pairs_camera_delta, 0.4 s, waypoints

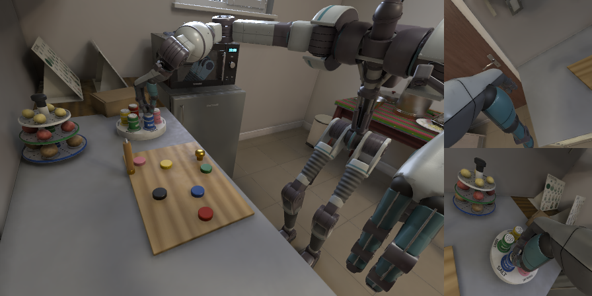R -304 -163 897, -8 88 47, -92 -24 29, 3, tips 22 45 154, 30 70 155, 6 66 155. L 223 118 293, -10 84 53, 78 -26 56, 119, tips 22 14 152, 30 -130 154, 6 -130 154. Base. Camera 1311, 10 -84 -53

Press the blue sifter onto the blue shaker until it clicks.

R: position x=-1 y=+5 z=+3 grip=-3 thumb thumb_x=+0 thumb_y=+6 thumb_z=-1 index index_x=+0 index_y=-6 index_z=+0 middle middle_x=+0 middle_y=-3 middle_z=-1 | base forward=+0 left=+0 turn_left=+0.0
